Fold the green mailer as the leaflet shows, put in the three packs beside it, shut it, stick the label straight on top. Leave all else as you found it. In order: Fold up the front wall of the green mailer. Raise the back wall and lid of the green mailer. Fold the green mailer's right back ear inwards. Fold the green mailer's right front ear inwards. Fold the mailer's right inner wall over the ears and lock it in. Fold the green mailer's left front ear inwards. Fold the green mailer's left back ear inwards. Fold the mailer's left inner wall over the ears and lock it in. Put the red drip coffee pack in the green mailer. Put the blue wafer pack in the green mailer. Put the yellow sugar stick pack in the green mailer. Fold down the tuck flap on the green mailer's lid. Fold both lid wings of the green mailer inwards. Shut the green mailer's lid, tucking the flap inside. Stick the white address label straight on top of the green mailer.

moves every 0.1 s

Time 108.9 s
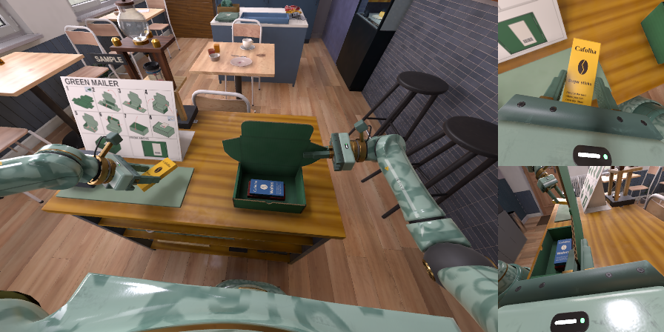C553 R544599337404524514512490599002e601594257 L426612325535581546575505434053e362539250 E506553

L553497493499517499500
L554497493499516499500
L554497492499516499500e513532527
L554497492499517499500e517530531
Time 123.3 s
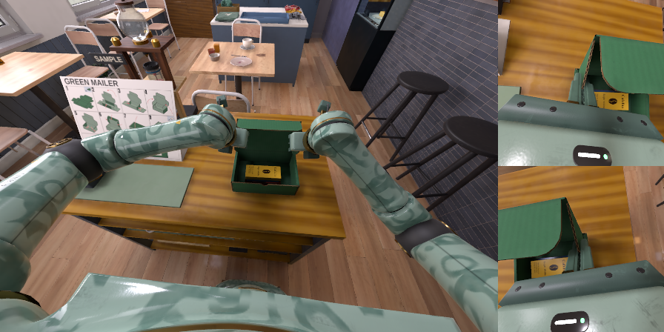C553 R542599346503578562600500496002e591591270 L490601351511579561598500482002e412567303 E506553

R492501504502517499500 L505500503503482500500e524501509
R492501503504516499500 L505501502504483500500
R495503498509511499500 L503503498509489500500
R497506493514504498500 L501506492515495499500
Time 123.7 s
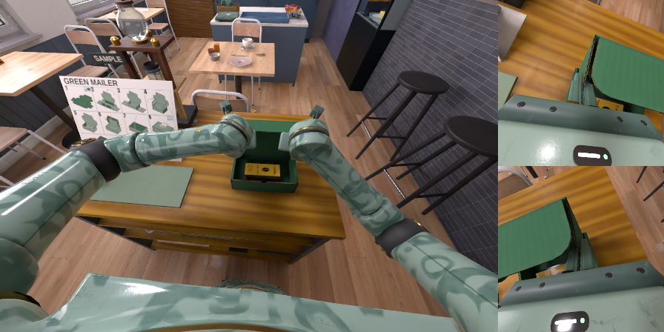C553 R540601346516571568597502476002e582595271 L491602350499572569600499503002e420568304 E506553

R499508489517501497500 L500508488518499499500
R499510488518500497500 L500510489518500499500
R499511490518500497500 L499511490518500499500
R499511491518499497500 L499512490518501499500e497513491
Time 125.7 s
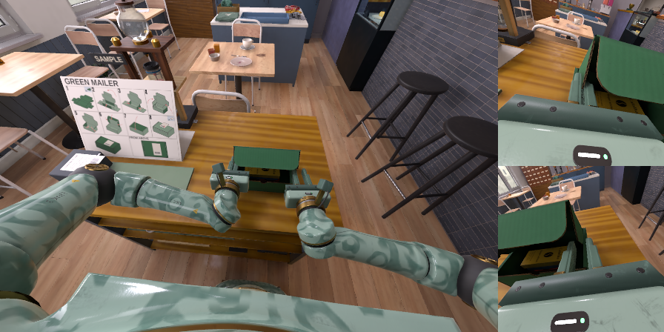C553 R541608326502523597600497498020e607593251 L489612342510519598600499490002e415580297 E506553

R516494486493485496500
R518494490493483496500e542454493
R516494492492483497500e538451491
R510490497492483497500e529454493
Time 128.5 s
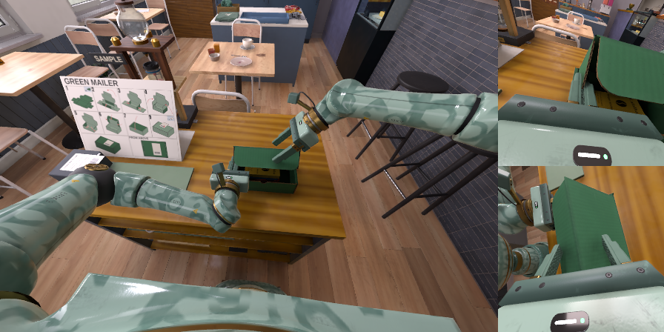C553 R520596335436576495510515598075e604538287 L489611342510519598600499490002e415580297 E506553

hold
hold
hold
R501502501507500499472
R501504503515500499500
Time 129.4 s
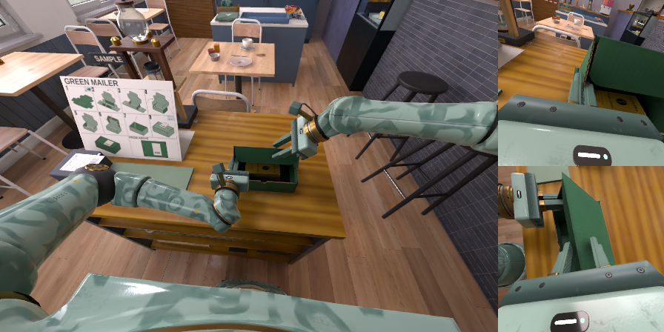C553 R520598337438576522511481598034e609537283 L489612342509519598600500491002e415580297 E506553

R501502504518499498500
R500502505517499498484e505496496
R500501504515500499500e503499497
R499501502511500499500
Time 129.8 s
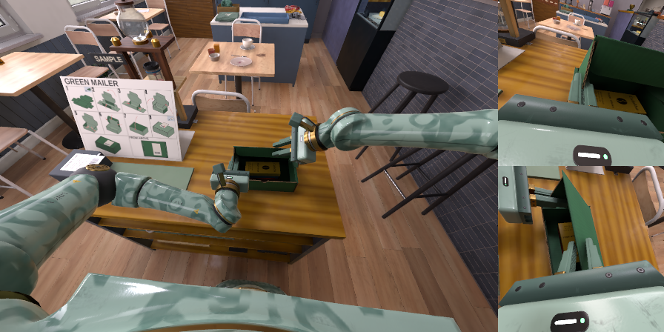C553 R521598339440570539509458590019e611536281 L489612342509519598600500491002e415580297 E506553

R500501501506500499500
R500502501502500500497 L501500498499501499516
R500502500501500500508 L500499495
R500503499501500499500 L499497491
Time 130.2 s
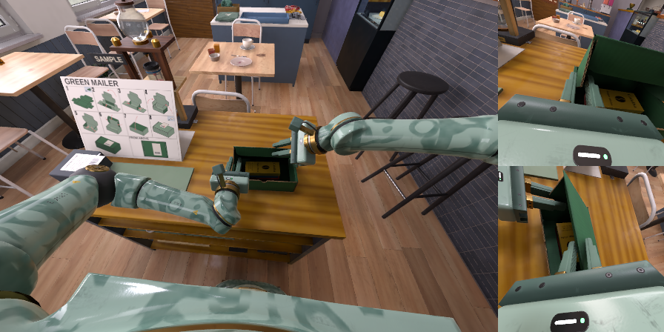C553 R521598339440568542509453588018e612538280 L489612341509520598600500490018e415580296 E506553

R500504498503500499500 L498495482e497506495
R500506496505500499500 L496494474499500500500e495508492
R499510494508500499500 L491496477495502498500e486501493
R499512493511500498500 L484497486491503495500e475488496
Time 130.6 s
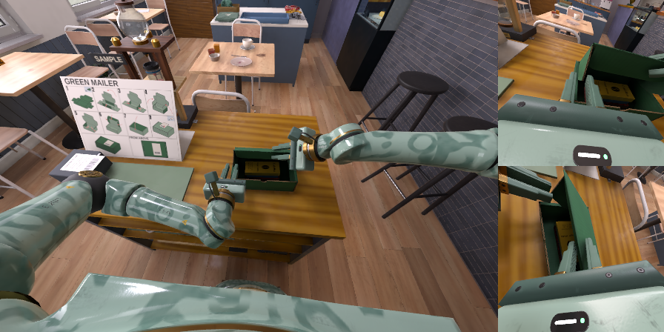C553 R520600338441564549508444583018e614543279 L486610332512525596599497488018e411582294 E506553

R499514491513500498500 L479499492488505493500
R499514491514500499500 L478498496486506492500
R500516492514500499500 L482499499485506492500
R500516493514500498500 L488499501485506492500
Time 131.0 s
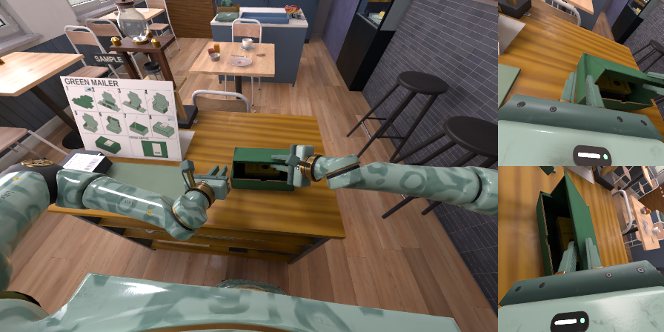C553 R520606334442553561506428569018e616558272 L478610330524542588597482482018e397570292 E506553

R500514494514501498500 L493499503486505493500
R500513494512501499500 L495498503488504494500e483474498
R500510496508500499500 L497498502492503495500
R501506498504500499500 L498498501495502497500
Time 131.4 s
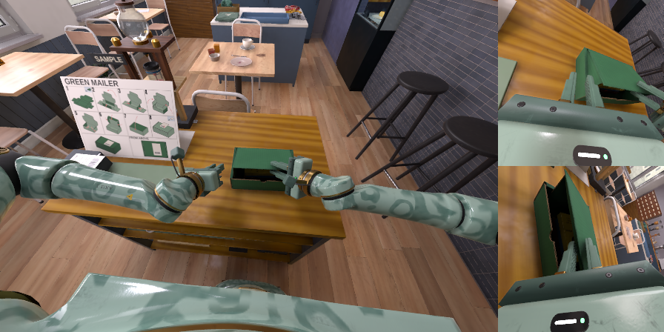C553 R520610332443544569505418556018e616570266 L476609331533552579594471480018e389560291 E506553

R501504499
hold
R501501500500500500500
hold
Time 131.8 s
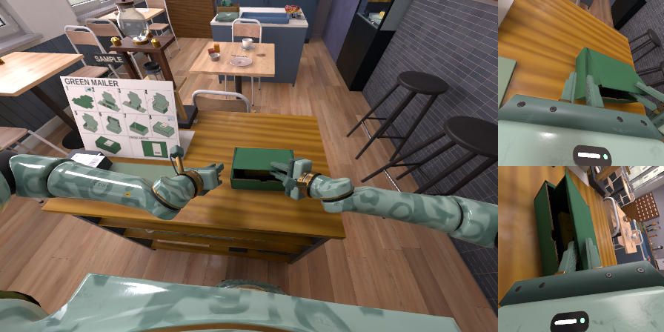C553 R520611332443543570505417555018e616571265 L476609331533553578594471480018e388559290 E506553

hold
R500501499492500501512 L500500501497501498482
R501501499484500501500 L500500503494502497500
R501500499481500501500 L500499504493503497500
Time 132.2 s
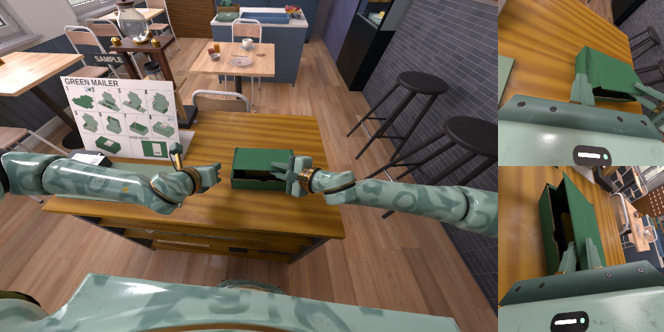C553 R520611332442552563506426567019e616567268 L476609332536557574592467480000e387557290 E506553

R500500498481500501500 L501499503493503496500
R500500498481500501500e496465520 L501498503493503496500
R500499498481500502500 L500498503493503496500
R500499498481500502500 L500498503492503495500
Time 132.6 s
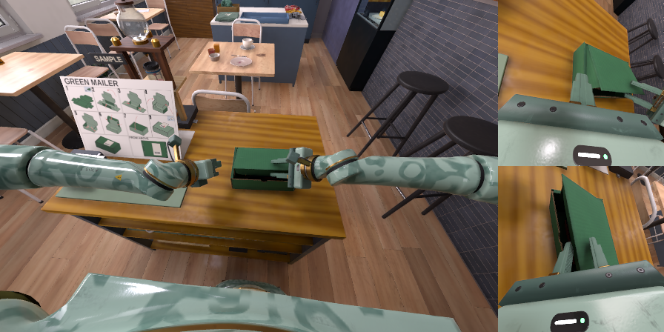C553 R520610331440565546508447585032e615553275 L476608334543562566589459480000e384553289 E506553

R500500497481500501509 L501498503490504495500
R500501496481500501500 L500498504490504494500
R500503495483500501500 L500498504490504494500
R499509491488500501500 L500498504490504495500
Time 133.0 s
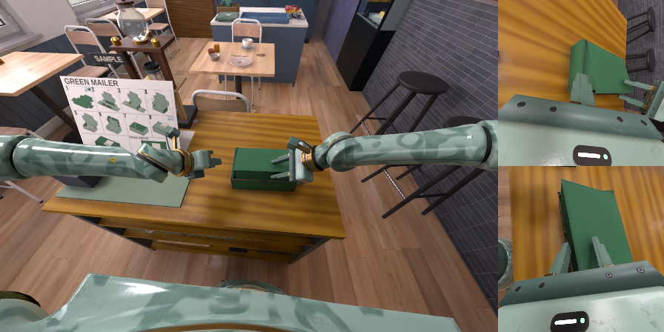C553 R520611329438573528508470595041e611538282 L476608335552567553584449482000e382548288 E506553

R499515487492500500523 L501497504490504495500e499483502
R500517489 L501498503491504495500e501483503
R499515494498500500500 L501498503492503495500
R499514497 L500498502492503496500
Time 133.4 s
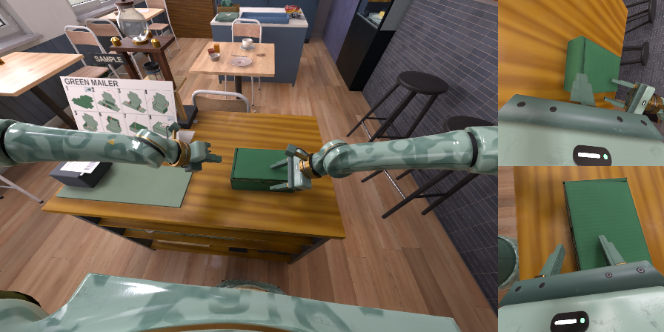C553 R520618325438575524509476597064e609540283 L477607337559569541579441485000e382541289 E506553

R500510498 L500498502493503496500
R500491499 L500497503493503496500
R502472500499501500500 L500497503492503496500e506482506
R508470503497505501500 L500497502492503496500
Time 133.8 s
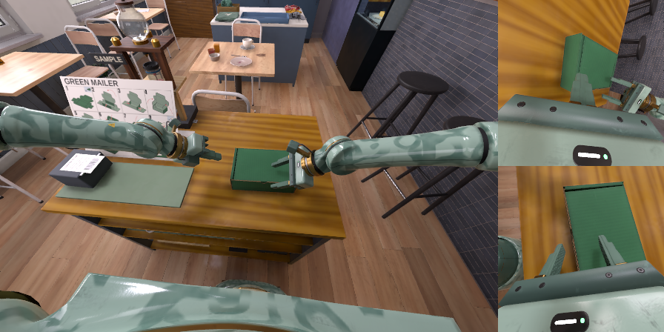C553 R521612325438575524510477597064e610538282 L477606338565569530575435489000e384534291 E506553

R515479506494508503466 L500498502494502497500e506491505
R520484508493510504500 L500498504495501497500
R522487508492511503500 L500499502494502497500
R520489507492511503500 L500498501494503497500
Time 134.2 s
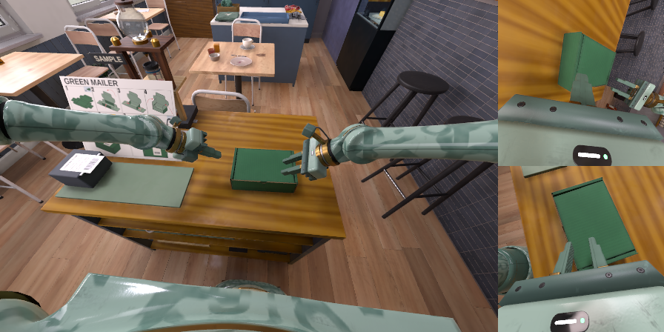C553 R529606328438575526526488596030e615534277 L477605339569569522572431493000e385533292 E506553

R517491507494509503500 L500498500495502497500
R513494505496506502500 L501498500497501498500
R508497503497504501500
R503498501
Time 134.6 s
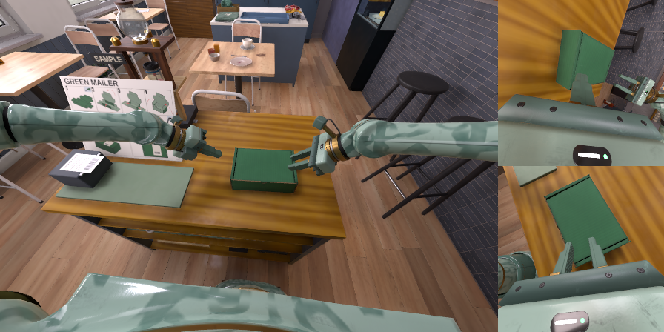C553 R534604330439574526534495594030e618533274 L477605340571568519570429494000e384536291 E506553

hold
hold
hold
B495500500
B483500500
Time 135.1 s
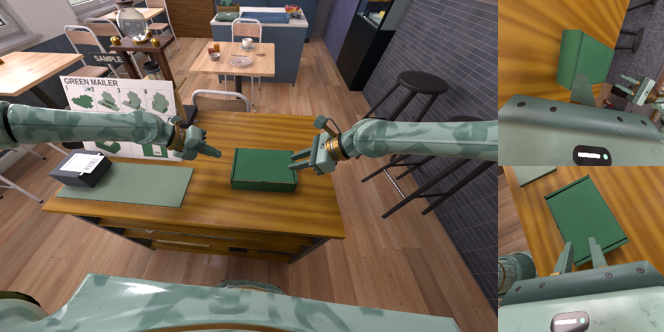C553 R534604330439574526534495594030e618533273 L477605339571568519570429494000e384536290 E506553

B469500500
L499497496 B459500500
B458500500
B467499500
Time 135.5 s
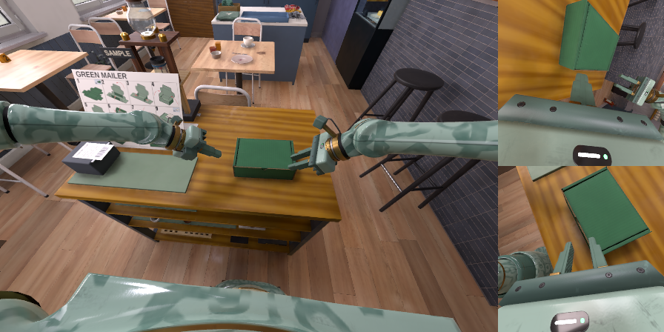C553 R534603331439574527534495594030e619533275 L477604340571568519570429494000e384537292 E506553

B484499500
L501502503499500500500
hold
hold
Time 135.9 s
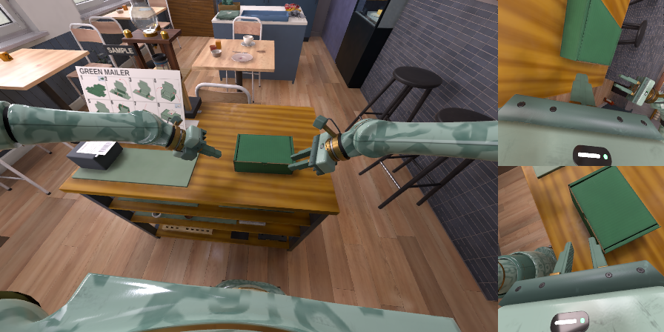C553 R534604330439574526534495594030e618533274 L477605339571568519570429495000e384537291 E506553

hold
hold
hold
R500500505496506502470 L489492503507497503538
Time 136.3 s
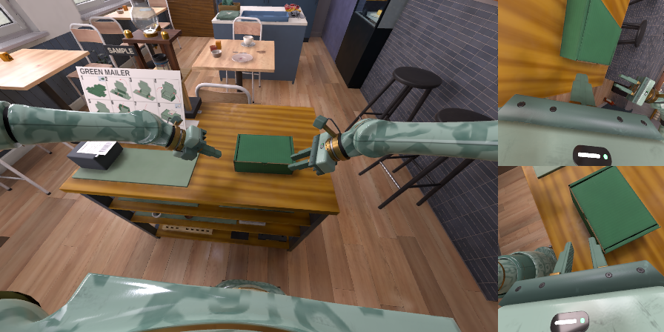C553 R534604330439574526534495594030e619533274 L477605340571568519570429494000e384537291 E506553

R501499509492512504500 L479484505514495506500e487485485
R501499509490514504500 L477479506516495506500e481495478
R501500510490515504500 L477480507516495506500e480503476
R501500511490515504500 L476482507517494508500
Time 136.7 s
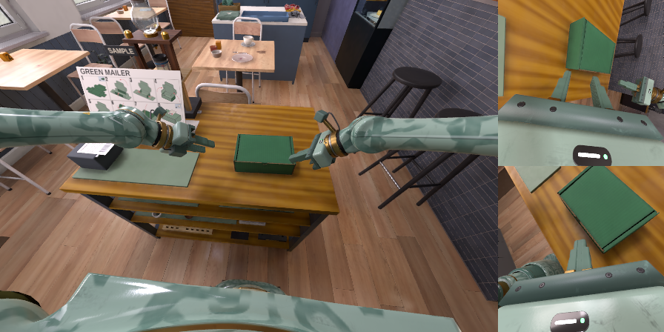C553 R534604335440574528552510585000e617532276 L467597343563567539576437485038e377534283 E506553

R502500511490514505500 L475483507516494509500
R502499510490514505500 L475484507515494509500
R502499510490514504500 L475487507514494511500
R501499511490514504500 L474489507514494512500
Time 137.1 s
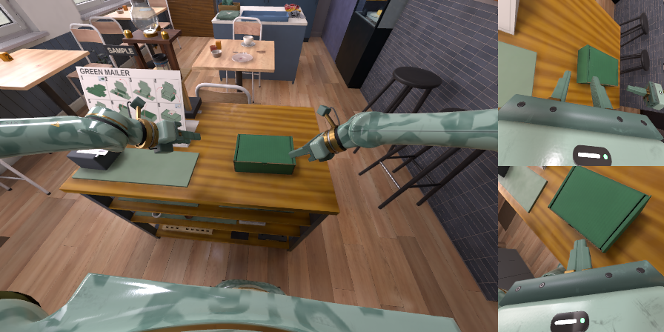C553 R535604339441575530567526569000e614531278 L456591346549564559586453480038e371536274 E506553

R501500511490515504500 L474490506513494512500
R502500510490515504500 L475492505512494513500
R502499510490514504500 L475494505512494514500
R502500510490514505500e492494506 L474497505510494515500
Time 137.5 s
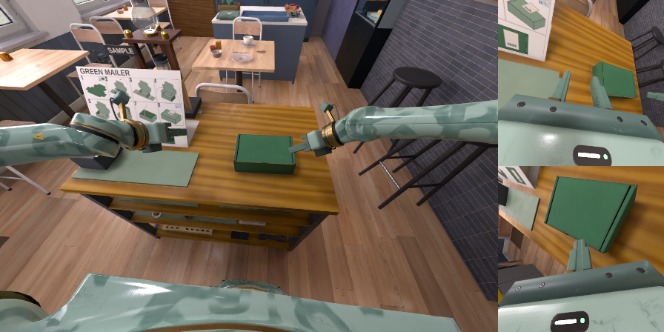C553 R536604344442576531577538551000e612529280 L447587348534560573594472480038e369537270 E506553

R501500510490514505500e492494506 L474499505509494515500
R501499510490515504500e492496506 L474500505508494516500
R501500510490514504500e494501505 L474501505507494516500
R501499511491514504500e495501504 L474501504506494517500
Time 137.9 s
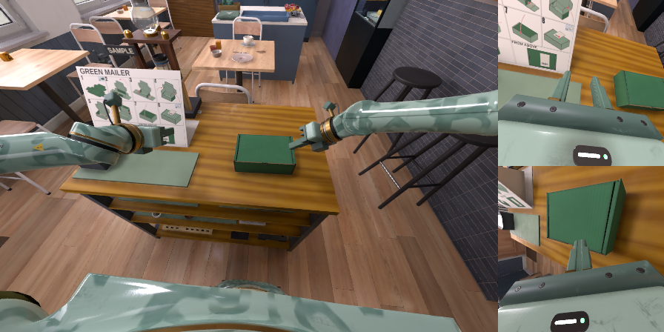C553 R536604348444577531583550526000e608528283 L435587351513555583599496486038e368538268 E506553

R502501510490514504500e495502504 L474502503505494517500
R502500510490515504500e495502504 L474501503504494517500
R501500510490515505500e496502503 L474501503502494518500
R501499510490514505500e495502504 L474502503501494518500
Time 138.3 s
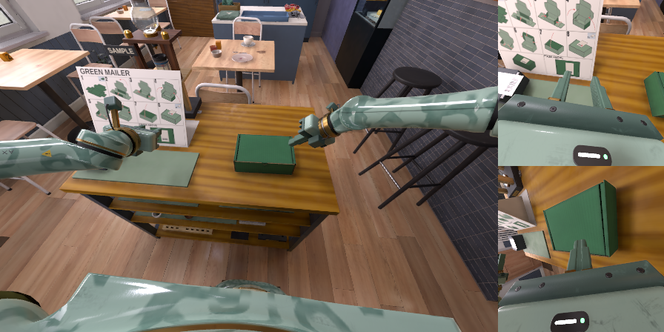C553 R537604353446578532581558496000e606529285 L422588353490549587596526496038e369539269 E506553

R502499510490514504500e495503504 L474502503501494518500
R501500510490514504500e495505504 L474504503500493518500
R501500510490514504500e494503504 L474507502498493518500
R502500510491514504500e494502504 L475510502496494517500
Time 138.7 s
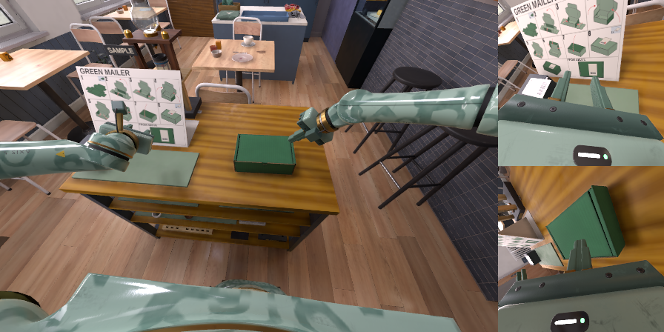C553 R537604357447579531575561474000e604530287 L412589354472544585588548504038e370539272 E506553

R502500510491515504500e495505504 L474511502495494517500
R501500509490515505500e495507504 L474512501495494517500e507501512
R501500509490514505500e494507505 L475514501494494516500
R501499510490514504500e493506505 L475516502493494516500
